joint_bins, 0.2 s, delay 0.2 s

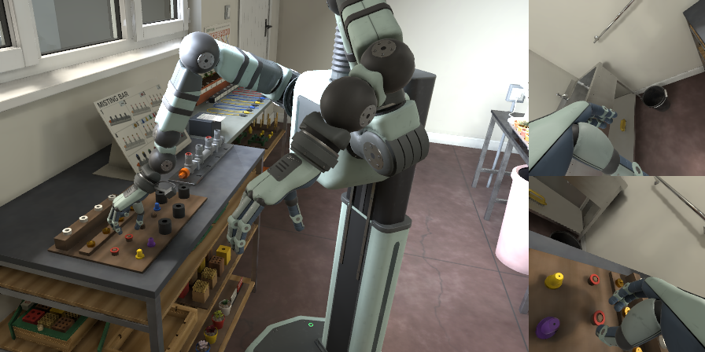R joints 119 -10 -11 108 -11 28 5, 534 -199 47, 4 0 -100, 100 4 4, 31, tips 13 17 104, 20 61 105, 5 61 105, -8 34 56. L joints 160 -14 -62 125 -56 -16 -18, 407 353 344, 0 0 -100, -100 0 0, 81, tips 13 10 103, 18 -89 104, 3 -89 105, -11 -90 102. Torso joints 709. Base. Camera 631 789 662, -40 -81 -43, -91 42 5

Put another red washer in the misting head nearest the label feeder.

124 128 128 125 129 130 128 101 128 128 128 128 128 128 128 128 128 128 128 128 128 128 128 128 128 128 128 255 128 128 128 128 128 128 128 128 128 128 128 128 128 128 128 128
